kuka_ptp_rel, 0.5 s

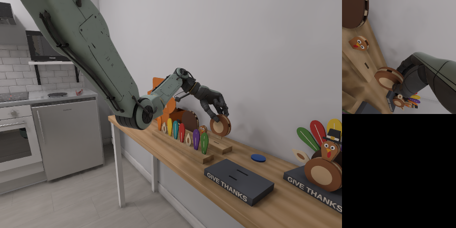R joints -14 30 80 -51 -86 4, 720 -29 170, -15 -68 -72, 97 -22 1, 22, tips 20 34 149, 30 75 150, 8 75 149, -14 51 67. Torso joints 733. Base. Camera -39 -408 429, 71 64 -28, 67 -74 0

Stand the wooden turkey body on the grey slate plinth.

PTP_REL {A1 5.99, A2 -13.46, A3 22.95, A4 2.82, A5 -1.64, A6 -10.98}
GRIP(6.6)
